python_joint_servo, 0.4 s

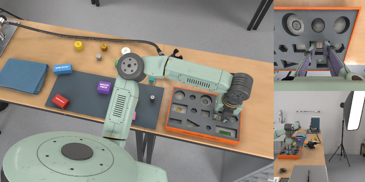R joints -4 112 80 101 66 95 -98, 532 -368 41, 0 0 -100, -2 -100 0, 23. Torso joints 580. Camera 88 -147 1000, 45 12 -89, 22 -98 -2
arm.servo_j([-0.077, 1.962, 1.397, 1.757, 1.152, 1.656, -1.716])
arm.gripper.move(0.023)
torso.move(0.580)

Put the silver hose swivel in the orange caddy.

arm.servo_j([-0.076, 1.967, 1.391, 1.751, 1.147, 1.662, -1.714])
